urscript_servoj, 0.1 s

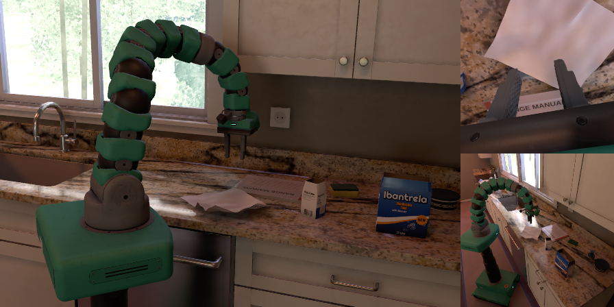R joints -1 6 -27 23 53 24 -43, 474 211 196, 0 0 -100, -69 72 0, 40. Torso joints 422. Camera -260 -1191 619, 44 86 -26, 89 -45 3
servoj([-0.0235, 0.0969, -0.4641, 0.3973, 0.9286, 0.4240, -0.7540])
rq_move(162)
set_torso([0.422])

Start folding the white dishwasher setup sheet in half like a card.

servoj([-0.0064, 0.0932, -0.4732, 0.3947, 0.9448, 0.4301, -0.6056])
